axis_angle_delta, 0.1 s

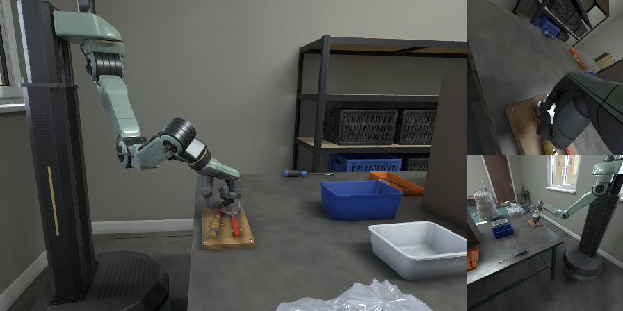R 464 -505 30, 10 -11 -99, 89 45 4, 0, tips 22 44 128, 25 68 130, 8 52 84, -13 49 74. Base. Camera 316 -1266 361, 22 95 -22, 97 -22 1

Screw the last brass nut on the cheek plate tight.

position: -0.1 -0.1 0.0; rotation: 0.10 -0.11 -0.99 20.8; thumb: 0.1 0.6 -0.2; index: 0.1 -0.6 -0.3; middle: 0.0 0.0 -0.4; ring: 0.0 0.1 -0.3
base: 0.0 0.0 0.0
